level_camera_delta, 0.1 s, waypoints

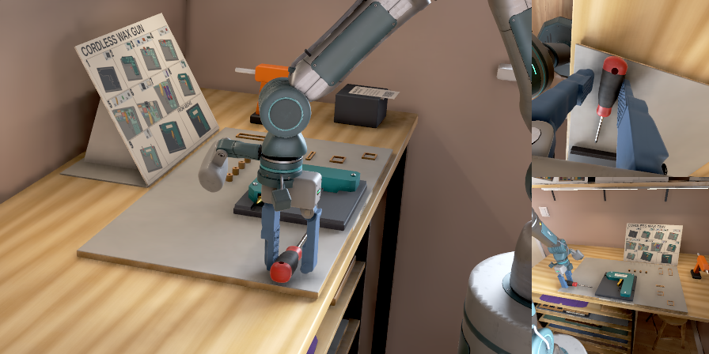R 43 597 1248, 0 100 0, -96 0 28, 42. Base. Camera 628, 2 35 94, 100 -5 0

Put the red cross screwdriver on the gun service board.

R500500501500500500500 B500500500
